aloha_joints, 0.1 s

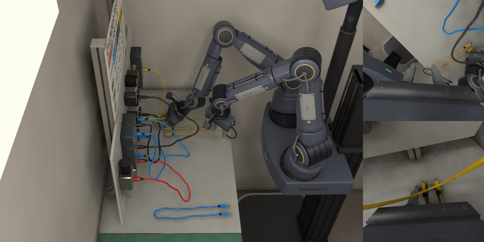R joints 1 57 0 101 -144 35 140, 622 -195 16, 73 -12 -68, -16 -99 0, 22. L joints -66 33 -52 110 21 55 52, 377 41 196, -4 -18 -98, 73 -68 10, 40. Torso joints 571. Base. Camera 554 1254 1466, -2 -71 -71, -100 2 0
[-1.158, 0.580, -0.908, 1.919, 0.369, 0.967, 0.905, 0.36, 0.011, 1.003, 0.001, 1.768, -2.516, 0.614, 2.442, 0.20, 0.571, 0.000, 0.000, 0.000]

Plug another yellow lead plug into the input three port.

[-1.157, 0.580, -0.908, 1.919, 0.369, 0.967, 0.904, 0.36, 0.009, 1.003, 0.000, 1.765, -2.513, 0.611, 2.440, 0.00, 0.571, 0.000, 0.000, 0.000]
